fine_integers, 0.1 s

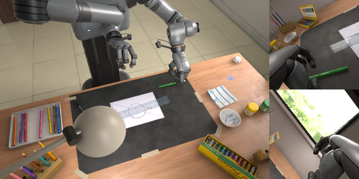R 442 -4 192, 75 -20 -63, 66 16 73, 26, tips 17 17 108, 27 75 109, 6 44 75, -13 41 66. L 449 236 30, -2 -15 -99, -99 -15 4, 11, tips 18 -27 107, 26 -66 109, 6 -43 75, -13 -40 67. Camera 950 -175 741, -57 23 -79, 38 92 -1
44227,-400,19207,15713,16902,5074,2592,1695,1704,10806,2659,7536,10880,560,4356,7463,-1314,4057,6631,44858,23597,3043,22863,-19615,1283,1143,1751,-2677,10739,2568,-6592,10913,560,-4348,7462,-1309,-4017,6719

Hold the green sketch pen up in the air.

44230,-411,19198,15714,16902,5064,2617,1703,1697,10806,2605,7594,10963,560,4358,7474,-1320,4056,6642,45201,23572,1529,22858,-19602,1279,1111,1740,-2680,10669,2554,-6613,10841,560,-4347,7451,-1312,-3940,6669
